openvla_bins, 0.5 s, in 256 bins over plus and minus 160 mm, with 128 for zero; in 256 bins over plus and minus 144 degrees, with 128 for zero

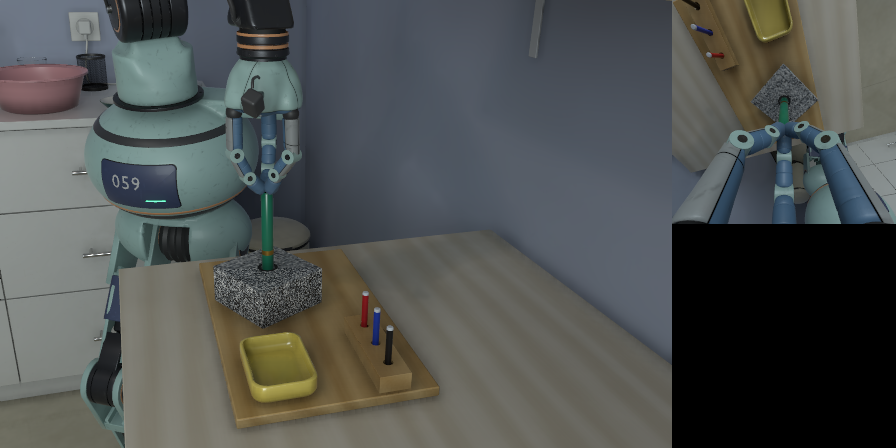R -86 -53 826, -2 93 37, -85 -21 48, 0, tips 0 -6 147, 6 4 147, -7 4 147. Base. Camera 446, 2 -92 -38

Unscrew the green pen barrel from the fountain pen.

128 134 131 128 128 128 0 128 128 128 128 128 128 128 128 128 128 128 128
